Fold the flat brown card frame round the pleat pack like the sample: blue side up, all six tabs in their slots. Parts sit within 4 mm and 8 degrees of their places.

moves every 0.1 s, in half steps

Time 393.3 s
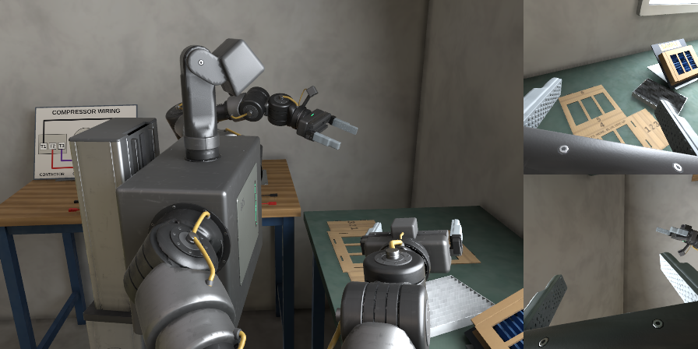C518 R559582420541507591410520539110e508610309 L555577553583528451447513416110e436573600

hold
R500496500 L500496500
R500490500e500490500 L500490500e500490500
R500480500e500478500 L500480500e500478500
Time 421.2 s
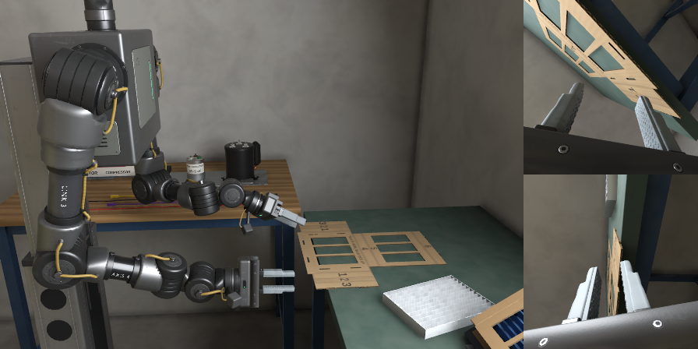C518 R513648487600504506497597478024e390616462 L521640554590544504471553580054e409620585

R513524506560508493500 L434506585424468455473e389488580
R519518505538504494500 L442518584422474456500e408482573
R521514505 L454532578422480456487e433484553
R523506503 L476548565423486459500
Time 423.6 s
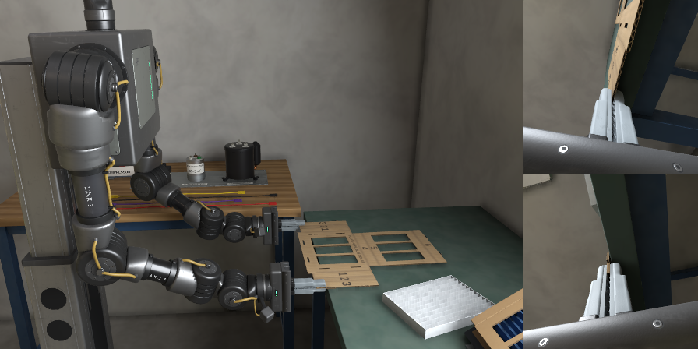C518 R532652489600500504500600500002e409619469 L528651576600499504501600500002e407620593

R500500500498500500500 L500504500502500502500
R500496500484500501500 L500500500517500503500
R500490500464500500500 L500494498537500504500
R500484502443500497500 L500486498557500503500e508496525
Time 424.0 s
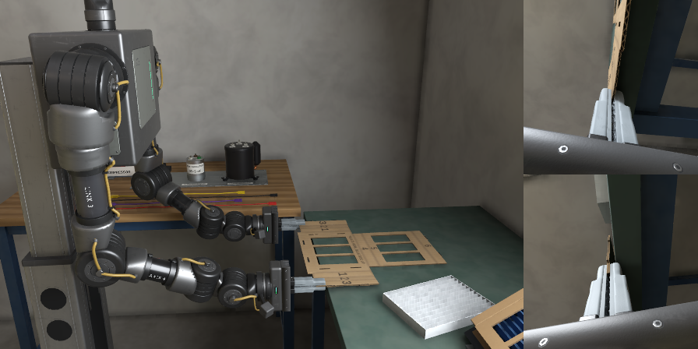C518 R532651489600500504500599488002e409619468 L528651576600500504499599512002e407620594

R501480504427500497500e504504471 L501480496573500503500e513496530
R501474508412500496500 L501476492588500504500e515494532
R500472512402500495500 L502474486600500505500
R501472516394500496500 L503474481608500505500
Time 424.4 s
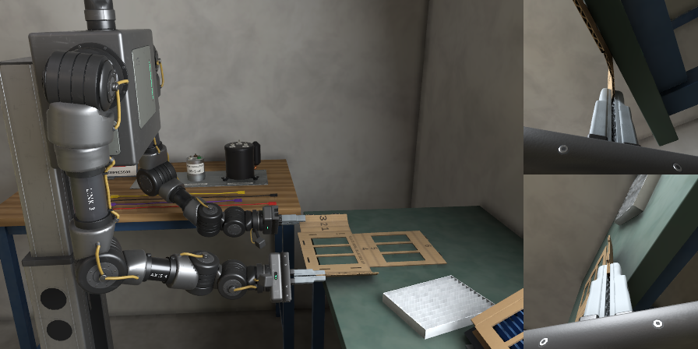C518 R532645490600500503503569428002e410619463 L528646574600500504497569572002e410619600

R503476518390500495500 L506476475610502505500
R505480519388500495500 L508480470610502505500
R507484519388500495500 L509484468610502505500
R505486521390500497500 L509486466612500507500e537496506
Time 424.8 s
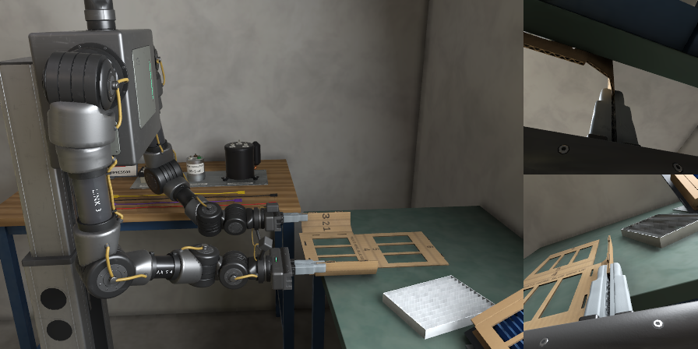C518 R532642494600500503503509400002e414620459 L529642570600500504496509600002e415618602

R505490521388500495500 L509490466614500506500e541496502
R505494521388500495500 L509494466612500505500e540496496
R507496521388498495500 L509498466612500505500
R507502519388498495500 L511502466612500505500
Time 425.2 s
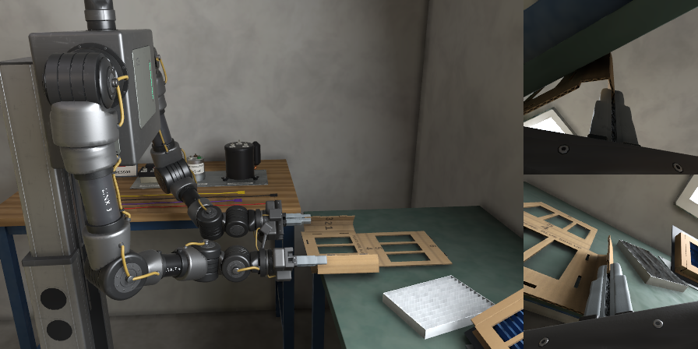C518 R534640498600501504503429430002e420620456 L531641562600500504497428570002e423617602

R507506517388500495500 L511504468612500505500
R507508517386500496500 L509510470612500505500
R505510517386500496500e544496495 L508512474612500505500e538494482
R504514514388500495500 L506514475612500505500e538494482
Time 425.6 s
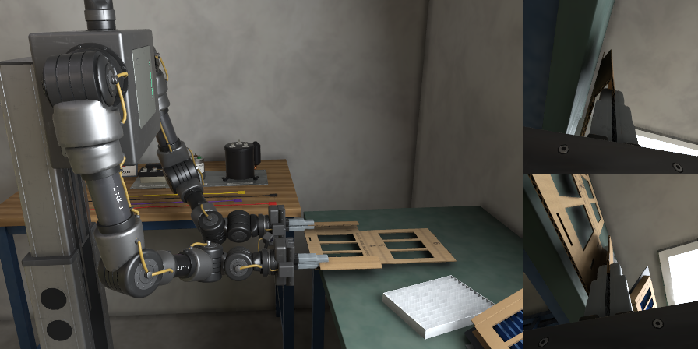C518 R535642501600500503501400492002e428619455 L533642557600500503500400508002e430616598

R504514514390500495500 L504514477612500505500e535494480
R502514512392500497500 L503516481608500505500e529494479
R501514508394500496500 L502516490608500503500e526494486
R500514502396500496500 L501514496604500504500e523494492
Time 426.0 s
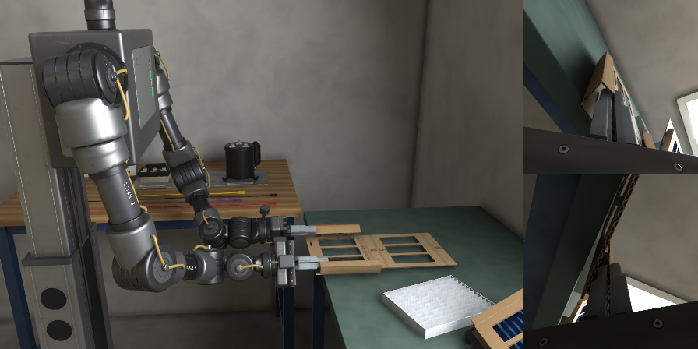C518 R536645504600500503498428569002e435618456 L534646553600500504502428430002e436615595

R501514496400500495500 L501512504600500505500e518496499
R501510494408500496500 L501510506592500504500e504498501
R501506492415500497500 L499508508585500503500
R499504492431498497500 L497506509569500503500
